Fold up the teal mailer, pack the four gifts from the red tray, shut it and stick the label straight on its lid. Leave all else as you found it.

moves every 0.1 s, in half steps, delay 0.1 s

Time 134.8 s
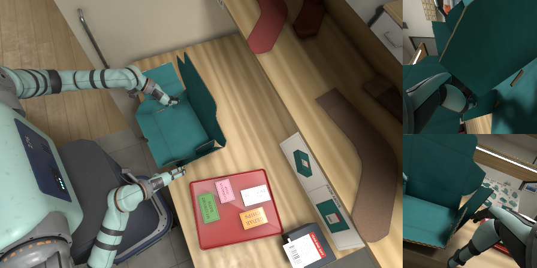C567 R471714305520583552594469513081t513489603i518589604m504590606e419694208 L473713380556573539437507577000t511466604i518458605m503457605e363682379

R496498528503520503500e485508544
R508486525500516510500e492508547
R518480517499510513500e497508542
R523474511500506508500e513508532
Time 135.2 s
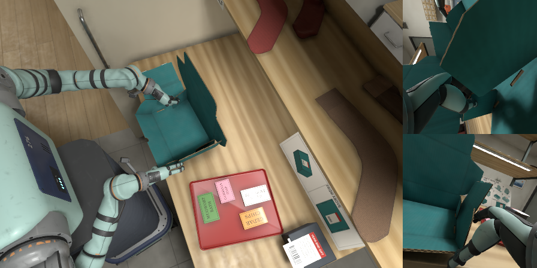C567 R471714310525583550596471499081t513489603i518589604m504590606e415695217 L473712380556573538437508577000t511466604i518458605m503457605e363682379

R527472510500506502500e529508522
R529474512500506500500i501501500e539508520
R529476512499506496500e539506518
R527478512499506494500e529506520
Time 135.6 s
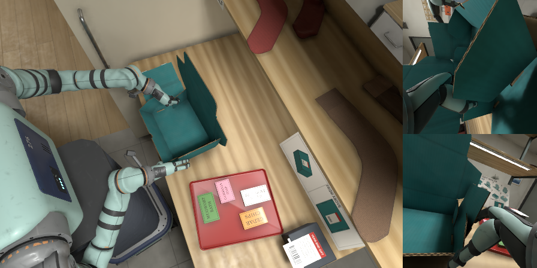C567 R476708312526583549596473495081t512488603i518589604m504590606e420697223 L473713380556573539437507577000t511466604i518458605m503457605e363682379

R522482516501502494500t500502501
R517486521500498492500t501502501
R513490522500498492500
R513492520500496492500t502503501i499500500
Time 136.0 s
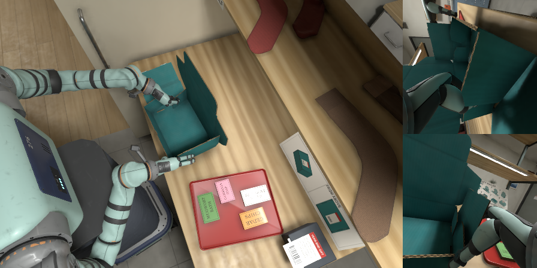C567 R480705316531581549594468494081t511488603i518590604m504590606e425698226 L473712380556573539437507577000t511466604i518458605m503457605e363682379

R510492518500496492500t503503501
R510494516498496492500
R506496511i501499500
Rt504503501
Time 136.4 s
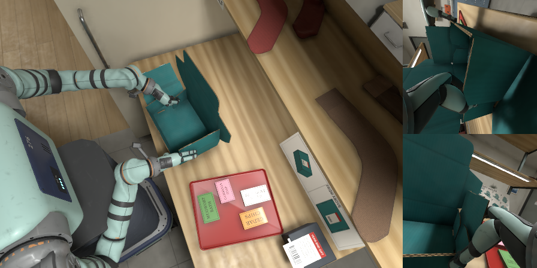C567 R482704319534580550593462497081t511488603i516590604m504590606e428698228 L473712380556573539437507577000t511466604i518458605m503457605e363682379

Ri502499501
Rt504504502
Ri502499501
Ri502499501
Rt504504501
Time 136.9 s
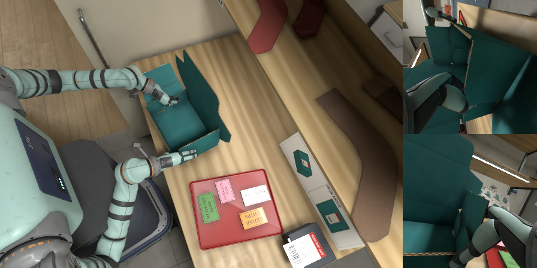C567 R482704319534580550593462497081t512489603i517590604m504590606e429698228 L473712380556573539437508577000t511466604i518458605m503457605e363682379

Ri502498501
hold
Rt504503501
L500516498
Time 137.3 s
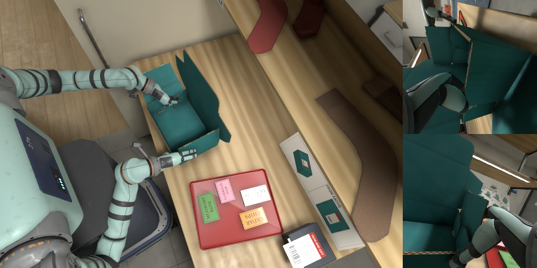C567 R482704319534580550593462497081t513490603i518589604m504590606e429698228 L473712380556573539437508577000t511466604i518458605m503457605e363682379

L501518496
R501502504504504499500t503504501 Lt507466479i497524485m501512493
R503504505510508500500
R504504507510510500500t503505501
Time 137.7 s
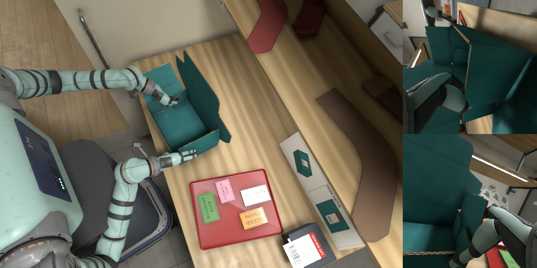C567 R483704319536578551592462494081t513490603i518589604m504590606e428698229 L473713379556573539437508577000t510466604i518458605m504457605e363683379

R504502507510512500500
R504502507512512499500
R503504505512512499500
Rt504502500
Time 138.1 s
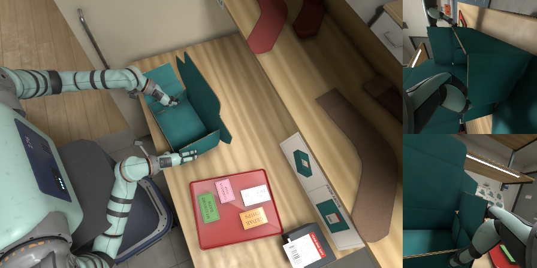C567 R483705320540574554591463483081t513492603i518589604m504590606e426698230 L473713379556573539437508577000t510466603i518458605m505457605e363683379

R503502503
R503500503500502500500
hold
Ri500499500
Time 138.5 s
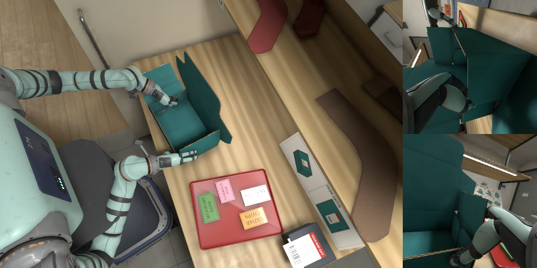C567 R483705320541573554591463480081t513493603i519589604m504590606e424698231 L473713379556573539437508577000t510466603i518458605m505457605e363683379

hold
Rt505501500i499499500
hold
Ri500501499
Ri500502499
Ri500503499
hold
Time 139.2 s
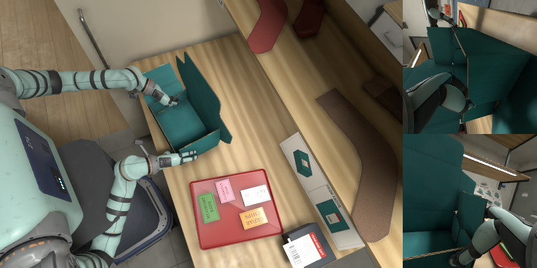C567 R483705320542573554591463480081t513492603i517587605m504590606e424698231 L473713379556573539437508577000t510466603i518458605m505457605e363683379

Ri501503499
hold
Ri501502499
hold
hold
hold
Rt503501500
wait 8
Rt502502500
hold
hold
R502500502
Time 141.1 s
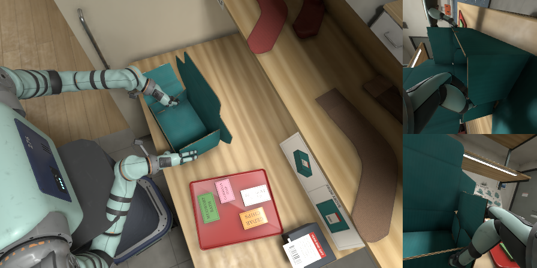C567 R483705321542573554591463480081t513493602i518589604m504590606e424698231 L473713379556573539437508577000t510466603i518458605m505457605e363683379

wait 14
Ri500501499
hold
hold
hold
Ri501502498
Ri501502498
R499498506500500498500t502501500i501503498
R497496513497502495500i501503498
R494496520496502493500i501504498e508500517
R491496523497502495500i501504498e512500518
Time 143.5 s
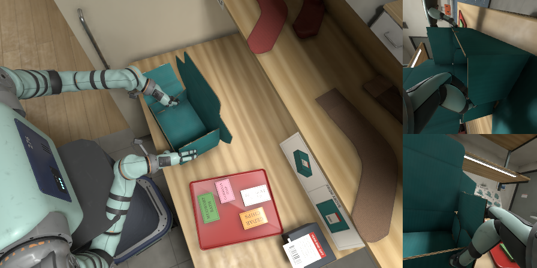C567 R483705321543573553590461480081t512493602i517589604m504590606e424698233 L473713379556573539437508577000t510466603i518458605m505457605e363683379

R491498523496504501500t504501501i502503498e507498523
R491500523495504503500e503498530
R495500522493498508500i503502499e513500522
R498500521494488511500i503501499e533500509
